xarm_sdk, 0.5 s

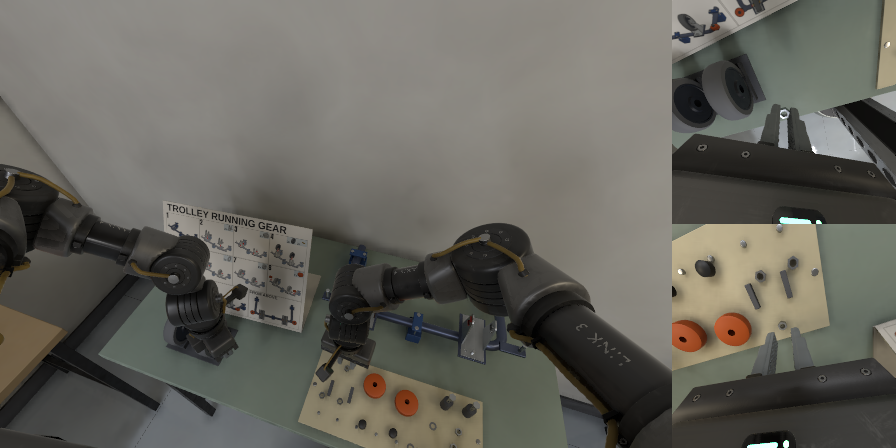R 397 27 50, 0 0 -100, 25 97 0, 21. L 359 302 115, 0 0 -100, -64 -77 0, 12. Base. Camera 129 13 815, 68 10 -73, 15 -99 0
right.set_servo_cartesian([397.4, 27.2, 49.7, 179.9, 0.2, 165.8])
right.set_gripper_position(159)
left.set_servo_cartesian([359.1, 301.9, 115.4, 179.9, 0.1, -39.8])
left.set_gripper_position(93)
base.move(0.0, 0.0, 0.0)

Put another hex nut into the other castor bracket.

right.set_servo_cartesian([396.1, 25.2, 12.1, 180.0, -0.3, 176.3])
left.set_servo_cartesian([359.2, 301.7, 115.4, 179.9, 0.1, -39.8])
left.set_gripper_position(0)
